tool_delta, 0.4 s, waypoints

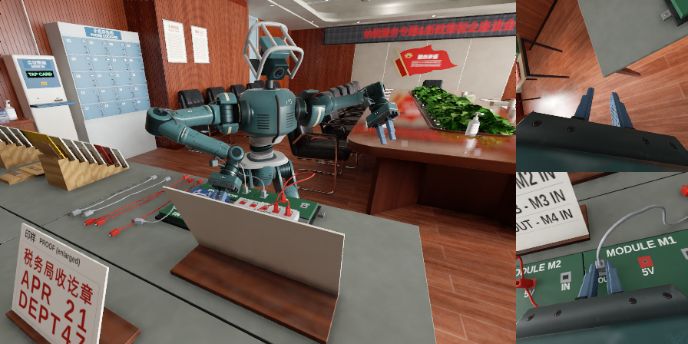R -153 442 742, -32 71 -63, -89 -1 45, 15. L 482 244 894, 9 77 -63, -34 62 71, 30. Base. Camera 512, 0 38 92, 100 1 0

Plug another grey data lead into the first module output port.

R494500507500500500485 L500500500 B500500500
